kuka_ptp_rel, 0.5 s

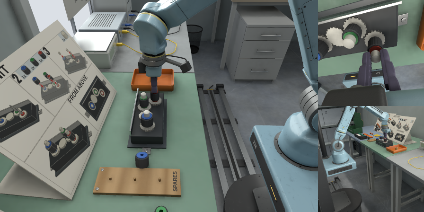R joints 8 24 -2 103 -15 62 -28, 537 -79 101, 1 1 -100, 0 -100 -1, 15. Torso joints 385. Camera 499 474 491, 3 -77 -64, -100 -3 -1

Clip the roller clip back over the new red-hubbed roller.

PTP_REL {A1 0.00, A2 0.79, A3 0.00, A4 0.88, A5 0.65, A6 -2.20, A7 0.72}
GRIP(0.0)
